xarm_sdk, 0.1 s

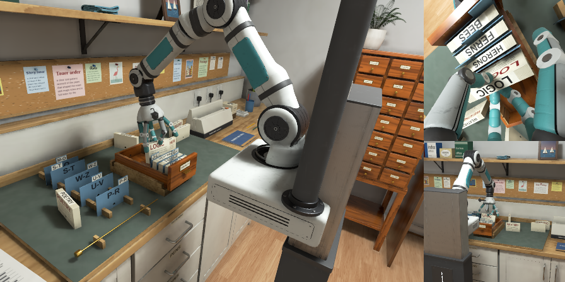R 544 -27 977, -27 -5 -96, 96 2 -28, 15, tips 0 -17 146, 89 -29 145, 8 13 145, -8 12 145, -89 -29 145. Base. Camera -109 714 1410, 44 -81 -39, -85 -51 10
arm.set_servo_cartesian([543.9, -26.8, 977.0, -164.0, 2.4, 92.0])
arm.set_gripper_position(80)
arm.move_thumb(0.0, -16.8, 145.6)
arm.move_index(88.9, -28.8, 145.1)
arm.move_middle(7.9, 12.6, 145.4)
arm.move_ring(-7.8, 12.5, 145.4)
arm.move_little(-89.3, -28.5, 144.8)
base.move(0.0, 0.0, 0.0)

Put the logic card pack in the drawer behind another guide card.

arm.set_servo_cartesian([544.3, -31.3, 970.1, -164.0, 2.4, 92.0])
arm.set_gripper_position(3)
arm.move_thumb(0.0, 11.4, 124.6)
arm.move_index(88.8, -29.3, 144.7)
arm.move_middle(5.9, -12.4, 131.4)
arm.move_ring(-5.8, -11.5, 131.4)
arm.move_little(-89.9, -29.2, 145.0)
base.move(-0.1, 0.0, 0.0)
